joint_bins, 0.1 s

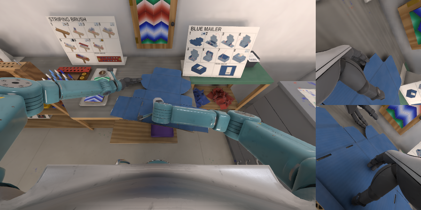R joints 50 15 -81 108 8 -93 82, 420 5 16, 3 1 -100, 100 1 3, 87, tips 15 -5 124, 21 96 125, 4 96 124. L joints 78 35 -114 68 57 10 154, 631 120 59, 30 -95 -6, -66 -25 71, 86, tips 15 4 124, 21 -97 126, 4 -98 125. Torso joints 338. Base. Head 0 57. Camera 126 0 540, 54 0 -84, 0 -100 0

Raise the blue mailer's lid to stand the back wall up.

128 128 128 127 129 128 127 190 128 129 128 128 128 128 128 128 128 130 131 128 132 124 138 127 227 128 128 128 128 128 128 128 128 128 128 128 128 128 128 128
